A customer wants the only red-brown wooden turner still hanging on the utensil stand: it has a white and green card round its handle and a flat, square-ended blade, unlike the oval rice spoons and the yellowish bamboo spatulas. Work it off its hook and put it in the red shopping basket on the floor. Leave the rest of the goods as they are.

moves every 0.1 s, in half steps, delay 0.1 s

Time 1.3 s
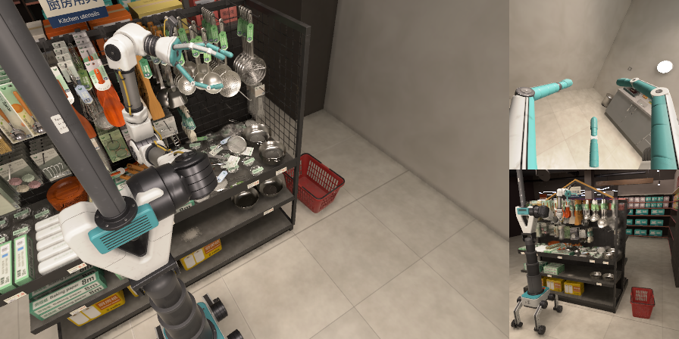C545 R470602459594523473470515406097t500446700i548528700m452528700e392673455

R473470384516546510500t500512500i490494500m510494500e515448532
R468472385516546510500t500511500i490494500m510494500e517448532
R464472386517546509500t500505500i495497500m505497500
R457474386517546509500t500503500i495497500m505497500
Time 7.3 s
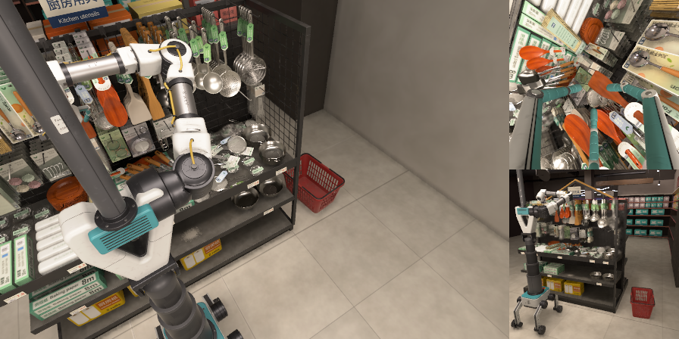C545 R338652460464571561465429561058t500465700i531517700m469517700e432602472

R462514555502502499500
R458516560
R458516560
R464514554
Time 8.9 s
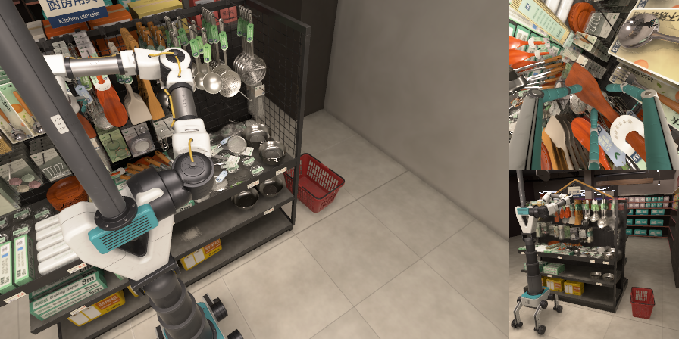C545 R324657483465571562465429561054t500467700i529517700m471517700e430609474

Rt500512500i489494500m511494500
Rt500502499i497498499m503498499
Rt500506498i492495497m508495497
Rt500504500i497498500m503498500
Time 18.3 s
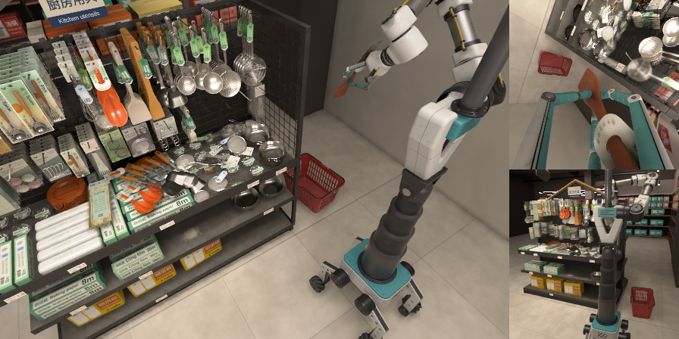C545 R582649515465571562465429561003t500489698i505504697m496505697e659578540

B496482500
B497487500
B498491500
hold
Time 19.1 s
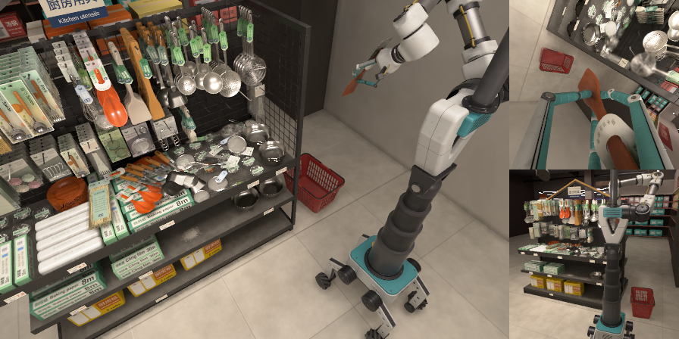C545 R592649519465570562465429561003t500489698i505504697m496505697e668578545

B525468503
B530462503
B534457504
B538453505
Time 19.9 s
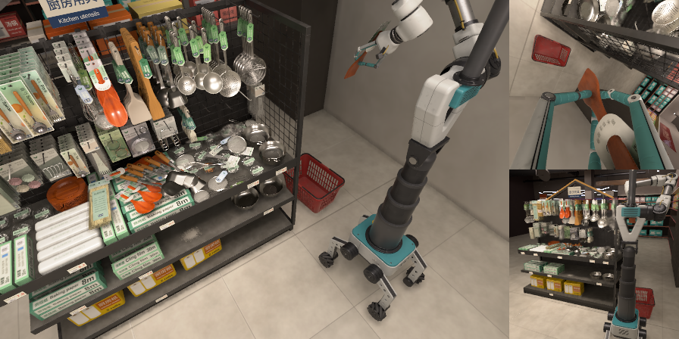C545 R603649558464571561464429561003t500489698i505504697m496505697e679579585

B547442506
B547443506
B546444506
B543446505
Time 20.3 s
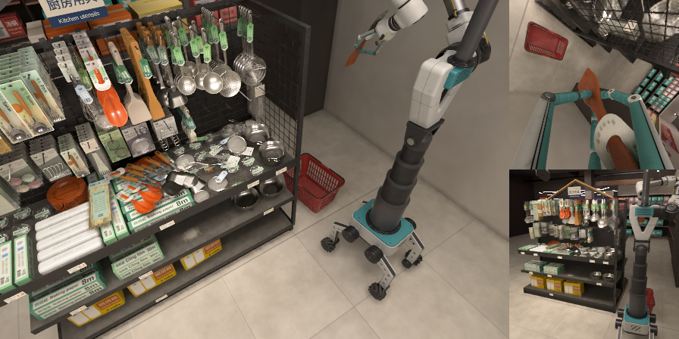C545 R610649587463571560463429560003t500489698i505504697m496505697e685579615

B540450505
B537455504
B533459504
B528465503
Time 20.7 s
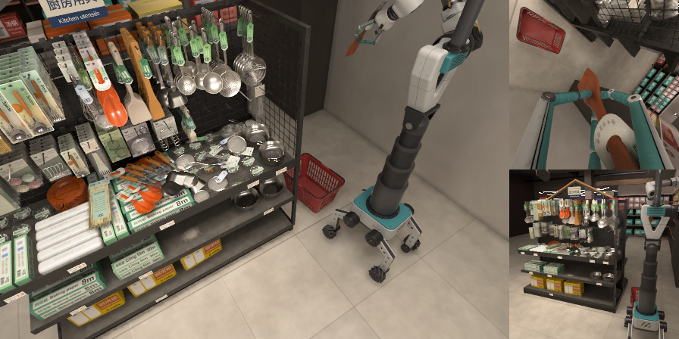C545 R616649613462571560462429560003t500489698i505504697m496505697e690578640

B523471503
B518478502
B513484502
B507492501
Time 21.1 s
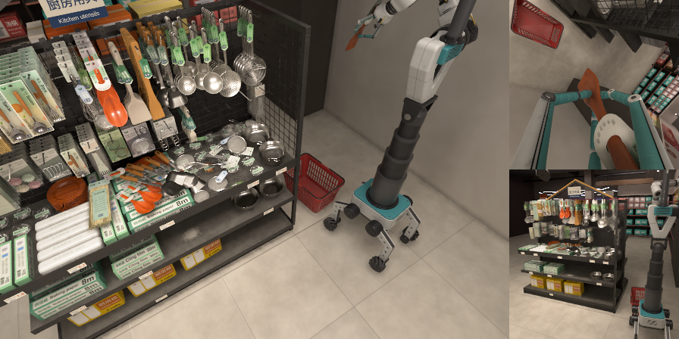C545 R619649627461571559461429559003t500489698i505504697m496505697e692578655

hold
hold
hold
hold
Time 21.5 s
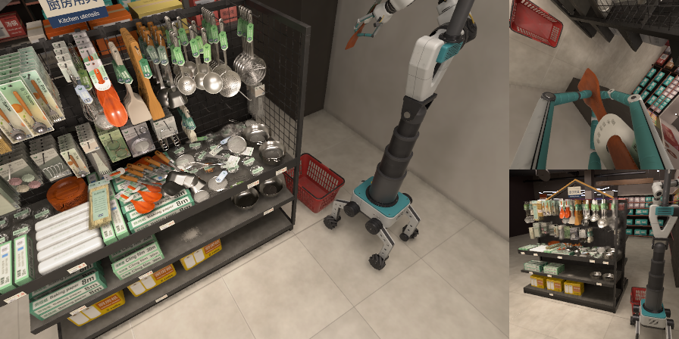C545 R619649629461571559461429559003t500489698i505504697m496505697e692578658

hold
hold
hold
hold
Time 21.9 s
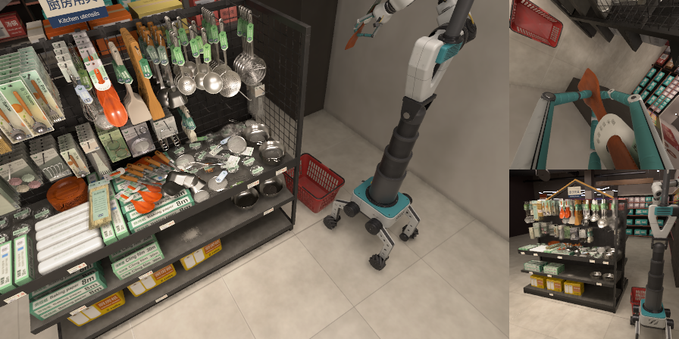C545 R619649629461571559461429559003t500489698i505504697m496505697e693579659

hold
hold
R496506501497502502500
R489514506492506506500
R483526514486512511500
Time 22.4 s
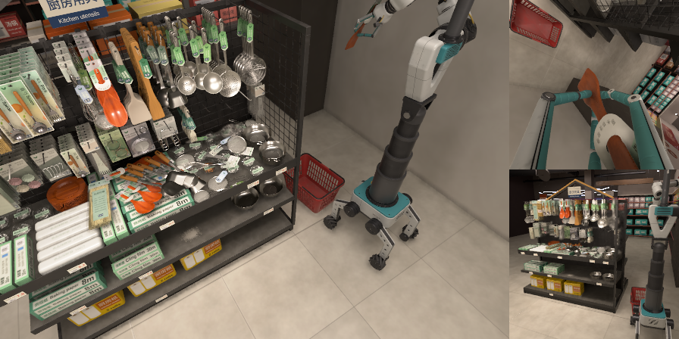C545 R619650630461571559462429560003t500489698i505504697m496505697e693579659

R476536521482516516500
R471546528478518520500
R467556533474522523500
R463562537471524525500
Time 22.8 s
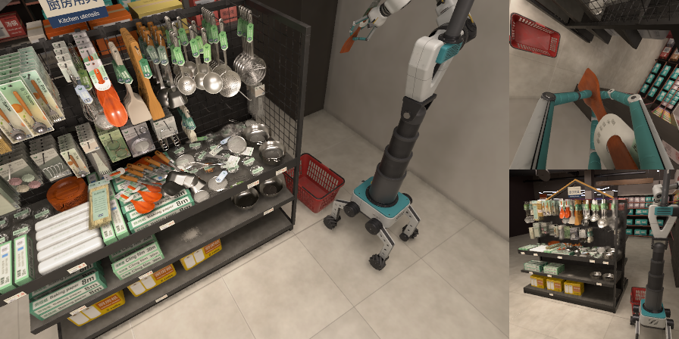C545 R615655633460573556472433569003t500489698i505504697m496505697e693584663

R460566539470526526500
R458566538469526529500
R460566539469526529500
R461566538469524529500
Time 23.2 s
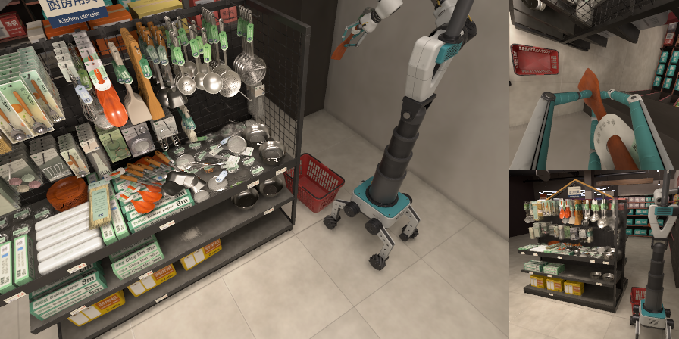C545 R608667640457576549493443582003t500489698i505504697m496505697e695595671

R461566538468524527500
R461568538468524527500e528574536
R461568538468526527500
R461568538470526526500
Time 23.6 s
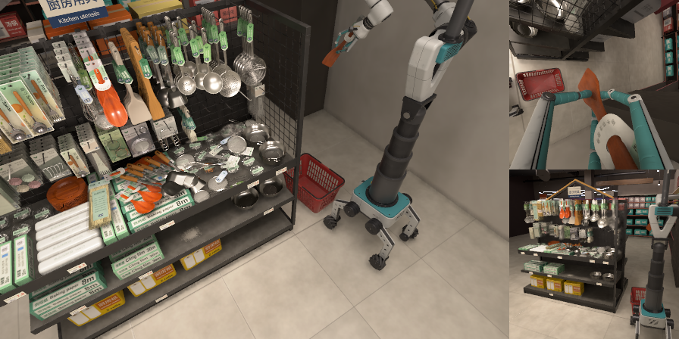C545 R601678646451576541514460590003t500489698i505504697m496505697e698608678

R462566535470526526500
R465568533471528528500
R467568529471530528500
R471566525473530527500
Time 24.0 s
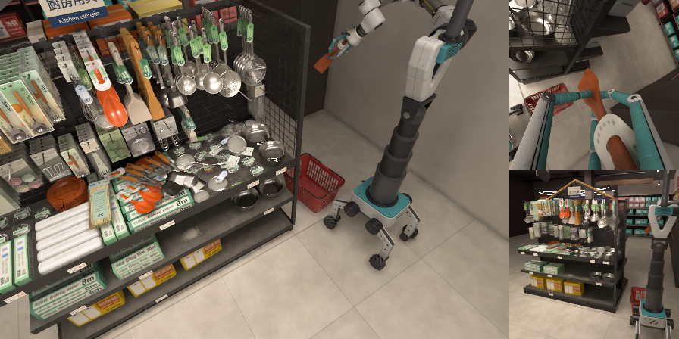C545 R594691653444575536535482592003t500489698i505504697m496505697e701620683

R473566521473532524500
R478566514473532524500
R482566509474534523500
R484564505474536523500
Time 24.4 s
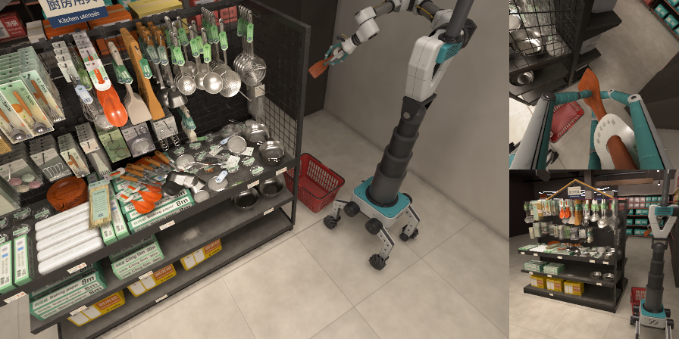C545 R589703657440572535553503585003t500489698i505505697m496505697e702633685

R488562501476538521500e492566499
R490562497478538520500
R491562495479540519500
R492562493478540517500
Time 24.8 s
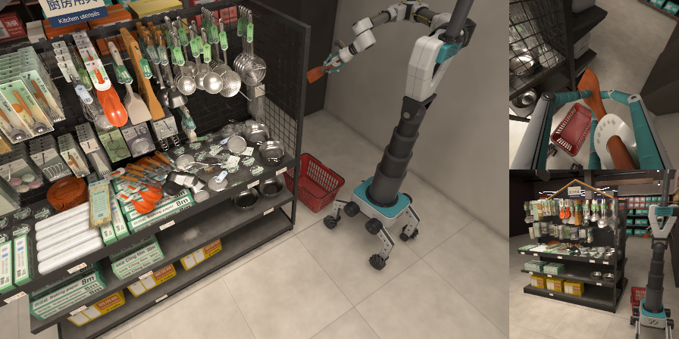C545 R587714658439570538568522570003t500489698i505505697m496505697e700645685

R492560493478540517500
R494560492478540517500
R497560492479540519500
R494562492479540519500
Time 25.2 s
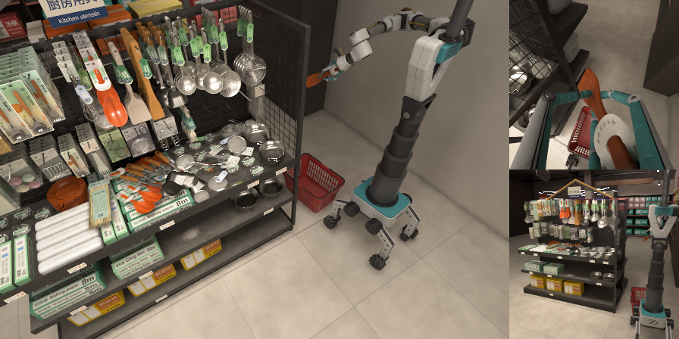C545 R586724658442569543579537548003t500489698i505505697m496505697e697657683

R494560492479540519500
R492560493478540517500e491568479
R494560492476540518500e493564478
R493560495476540518500e494562477
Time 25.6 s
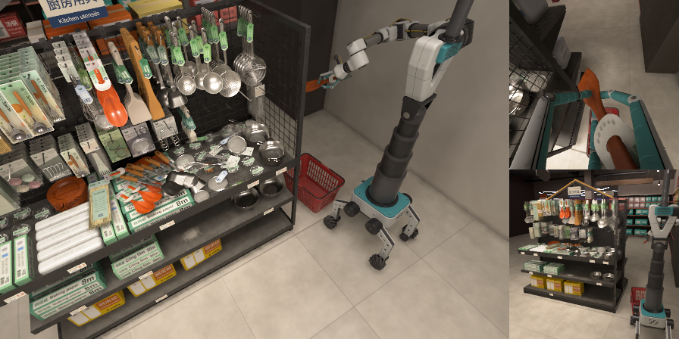C545 R586734658444569547583549527003t500489698i505505697m496505697e694669679

R492560493479538519500
R492560493479538519500
R494562492478540517500
R495560494478540517500
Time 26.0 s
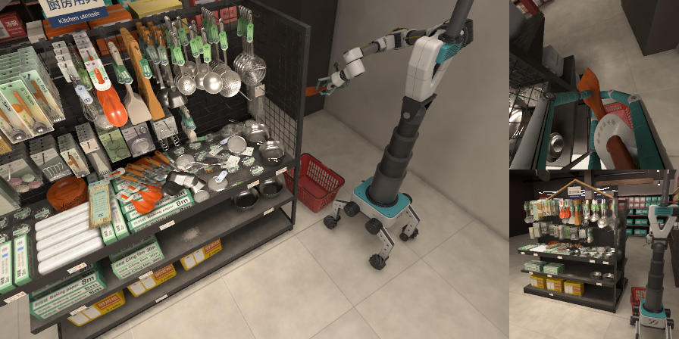C545 R584746657448569550579561497003t500489698i505505697m496505697e692680675

R493560495478540517500e487540474
R493560495479540519500e481520482
R491560495478540520500e475508487
R492560493478538517500e476508486
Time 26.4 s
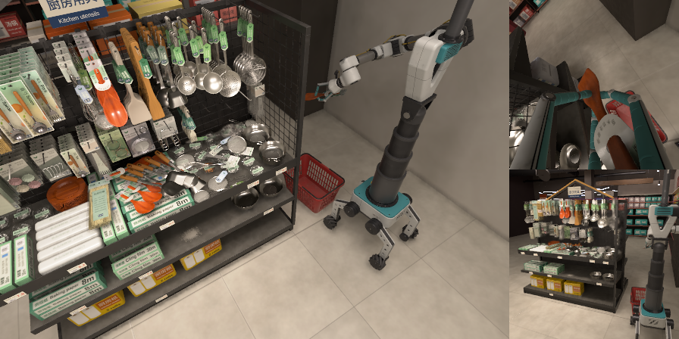C545 R584756657453571553569567471003t500489698i505505697m496505697e690688670

R493556495478536517500e478510484
R495550497481534515500e483512485
R496544495483530514500e486512485
R496534495486524511500e490512487
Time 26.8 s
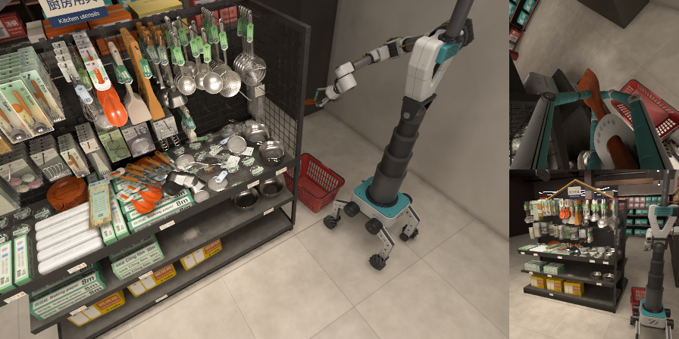C545 R583766657457573554553568450003t500489698i505505697m496505697e686690667

R498524497489516509500e494508492
R499514498494510505500
hold
hold
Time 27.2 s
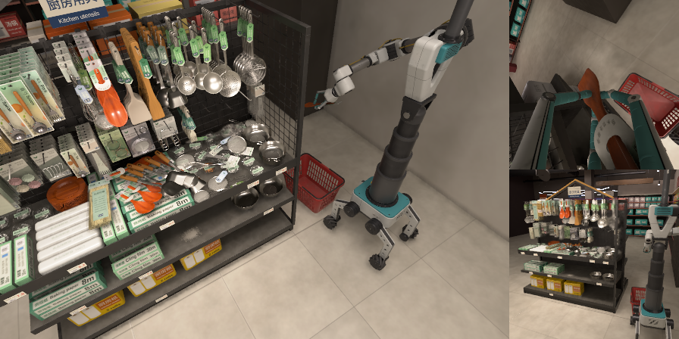C545 R583771657459574553545567441003t500489698i505505697m496505697e684691665

hold
hold
hold
hold
R500496500
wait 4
R500502497
R500508497e500510500
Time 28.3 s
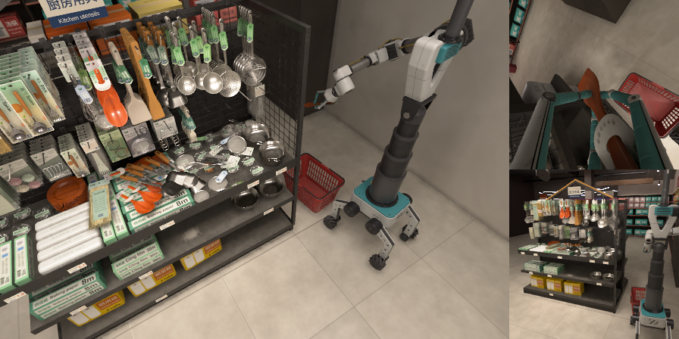C545 R583771657459574553545567441003t500489698i505505697m496505697e684691666

R500516497e500518500
R499524496e500528503
R500532497e500534503
R500540497e500542503
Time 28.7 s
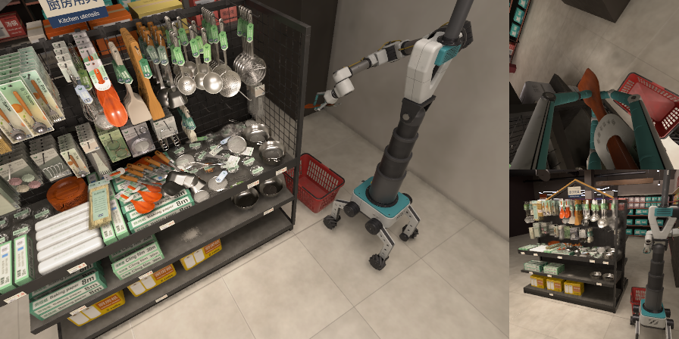C545 R583774657459574553545567441003t500489698i505505697m496505697e684694665

R500548497e500548503
R500556497e498554501
R500560497e498556501
R500558497e497556502
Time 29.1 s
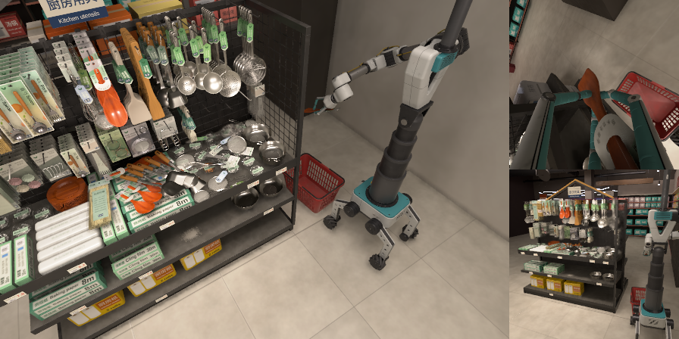C545 R583783657459574553545567441003t500489698i505505697m496505697e684702666

R500556497e498556504
R500552497e497554505
R500552497e498552507
R500550497499500498500e496552508
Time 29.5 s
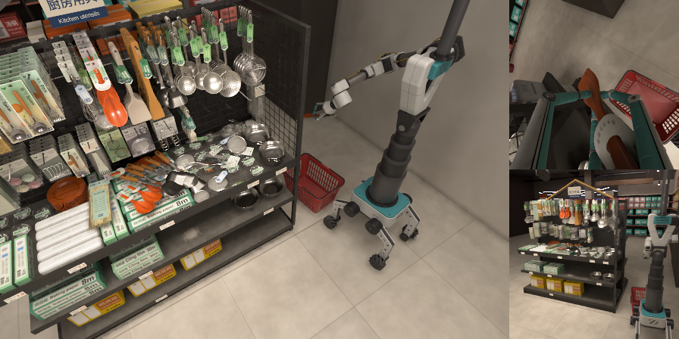C545 R583791657459574553545567441003t500489698i505505697m496505697e684711666

R500552497e496554508
R500554497e495554509
R500552497e493554511
R500554497e493554511
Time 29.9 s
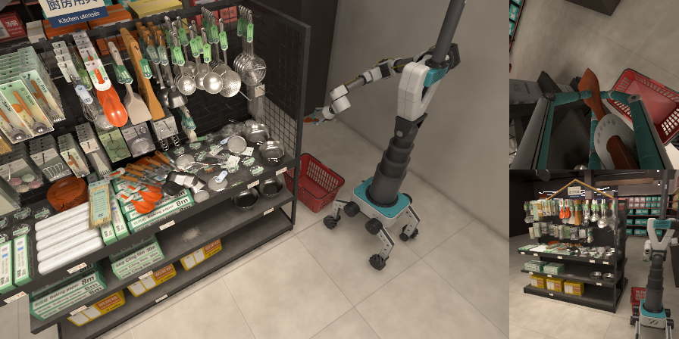C545 R583802657460575553545566440003t500489698i505505697m496505697e683720667

R499550496e493554511
R500554497e493554511
R500552497e491552512
R499552498e490552513
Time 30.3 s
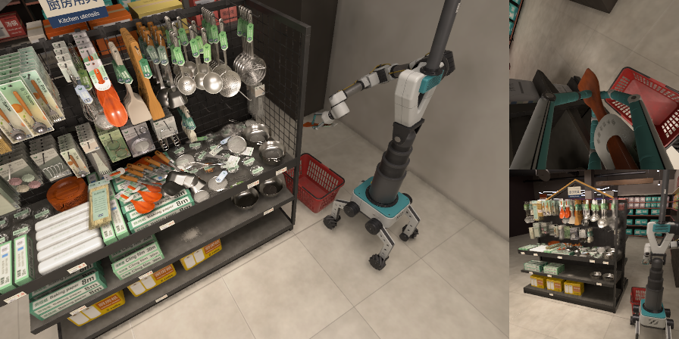C545 R583810656460575553545566440003t500489698i505505697m496505697e681729669

R499550498e488552514
R500554497e488554514
R500554497e488554514
R500554497e487552515
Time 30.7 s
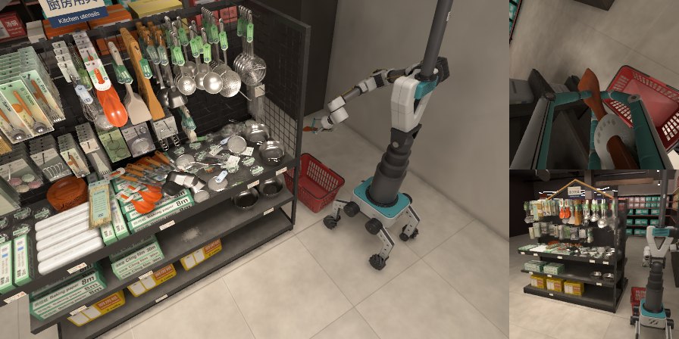C545 R583820656460575553545566440003t500489698i505505697m496505697e680738671

R500552497e488552517
R500554497e485552517
R500552497e486552518
R500550497499500498500e484552518
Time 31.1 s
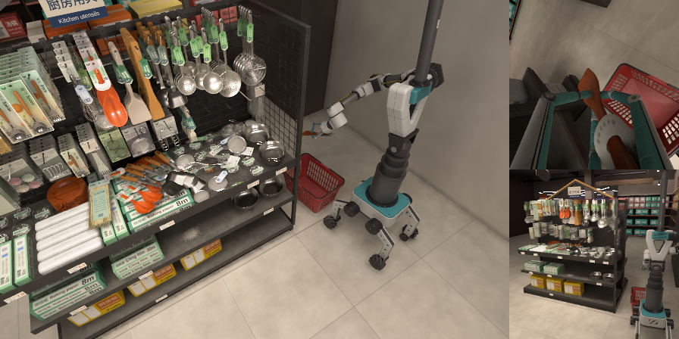C545 R583830656460575553545566440003t500489698i505505697m496505697e677747674

R500552497e485552520
R500552497e482552519
R500554497e482552519
R500550497e480552520
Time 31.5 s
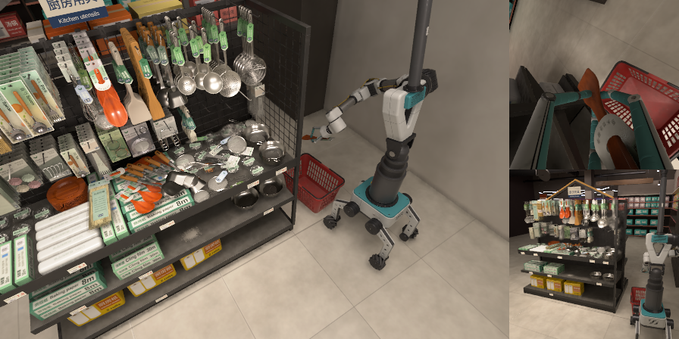C545 R583839656460576552546566440003t500489698i505505697m496505697e674756677

R500550500e480552520
R500548497e479552522
R500548500e479552522
R502550499e478554520
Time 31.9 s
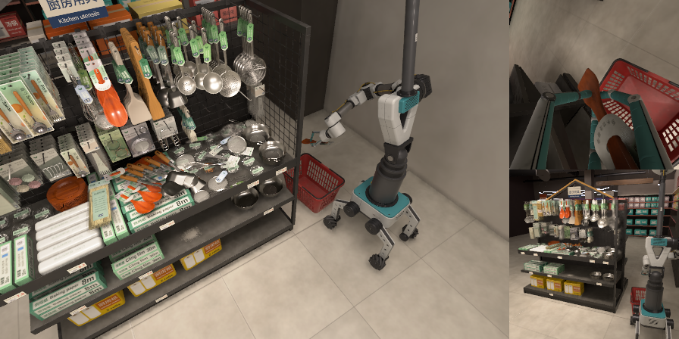C545 R583848656460576552546566440003t500489698i505505697m496505697e671764680

R500550500e478554520
R500552497e475554520
R499550498e473554521
R499550498e473554521
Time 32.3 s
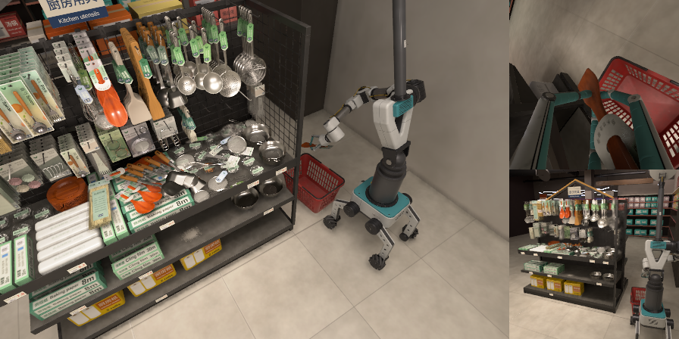C545 R583857656460575552546566440003t500489698i505505697m496505697e667773684

R499548498e473554521
R500548500503500500500e473554521
R500542500e472552522
R500536500e473550524
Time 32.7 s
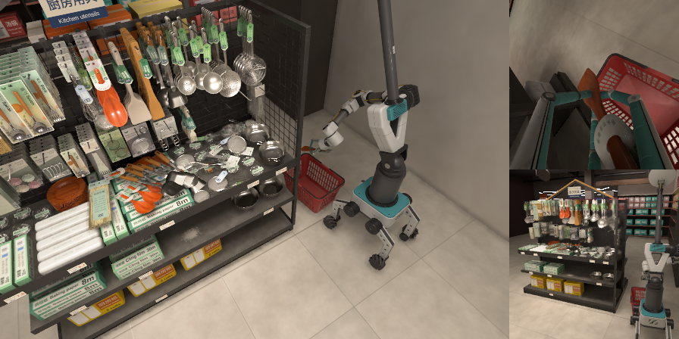C545 R583864656460575552546566440003t500489698i505505697m496505697e663782687

R498528501e476542521
R499520498e484530515
R498510501e489518509
R499504498501500502500e495508504
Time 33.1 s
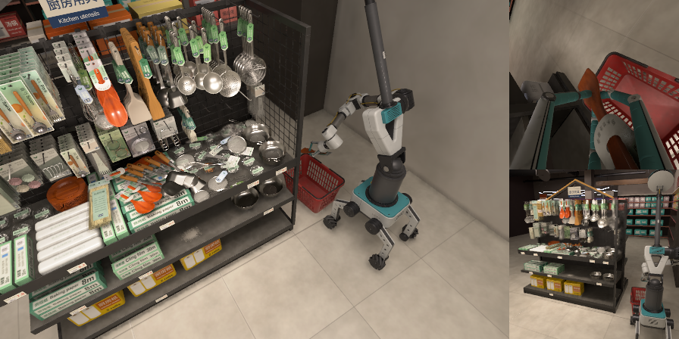C545 R583870657460575553545566441003t500489698i505505697m496505697e658790691

hold
hold
hold
R502508496
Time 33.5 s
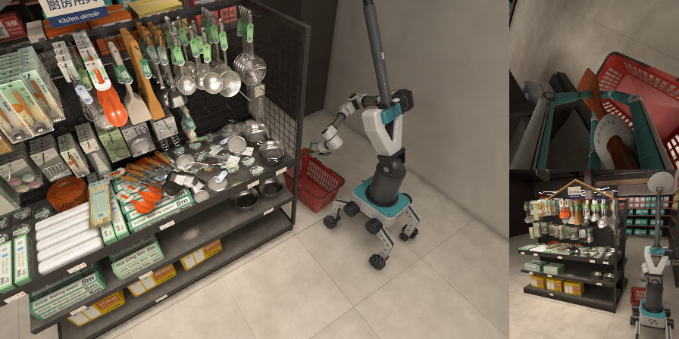C545 R583870657459574553545567441003t500489698i505505697m496505697e657791691

R503522495499500498500e497524505
R503538495e487542510
R500546497e480550516
R498534501e480540516
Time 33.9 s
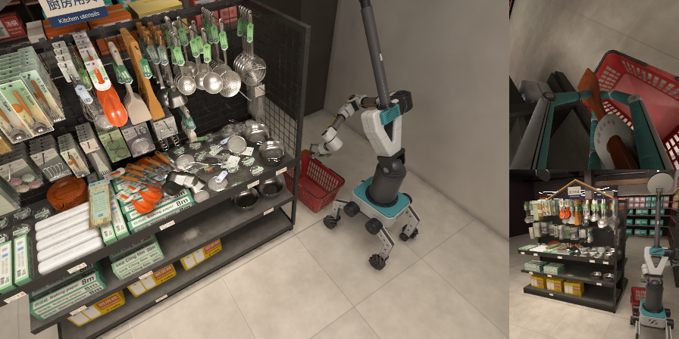C545 R583875656460575553545566440003t500489698i505505697m496505697e657794692

R497510502e486518511
R498500501501500502500e494504505
hold
hold
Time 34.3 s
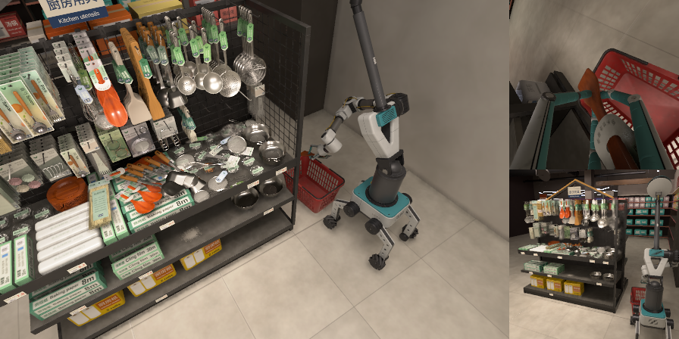C545 R583878657459575553545567441003t500489698i505505697m496505697e654798694

hold
hold
R500500497
R499512498499500498500e492492499
R496526498496500495500e480482500
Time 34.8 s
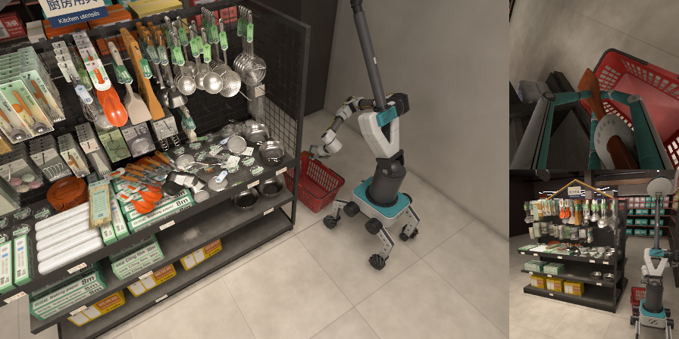C545 R583878657459574553545567441003t500489698i505505697m496505697e653798694

R494548499492500493500e468472497
R490566500490500490500e475484494
R490586500486500488500e490504490
R488602501485500487500e505526486
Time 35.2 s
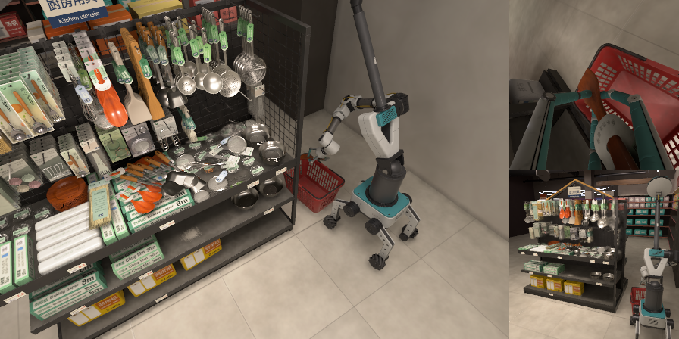C545 R582887657462578550547563438003t500489698i505505697m496505697e649795693

R488612501482500486500e509538483
R487616503482500486500e510544477
R487614503483500488500e507544474
R487616503484500490500e505546468
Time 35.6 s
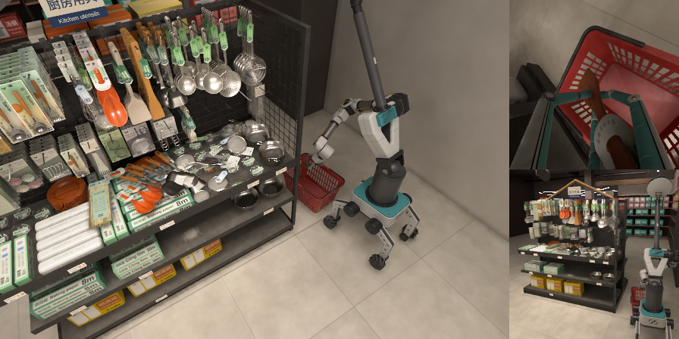C545 R580906657469585542552552432003t500489698i505505697m496505697e649800690

R490616503487498490500e503548462
R491618505488498491500e501550456
R491616505492498493500e499552450
R492616506493500495500e497554444
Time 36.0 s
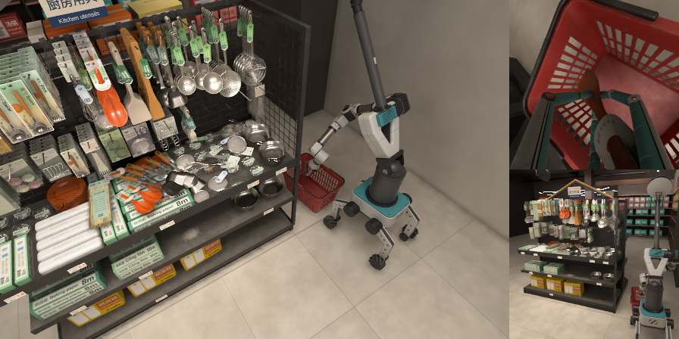C545 R578924657473589536555545429003t500489698i505505697m496505697e649808684

R495614507495500497500e493554439
R495608507495500497500e492550435
R497592505e492542438
R497576505496500498500
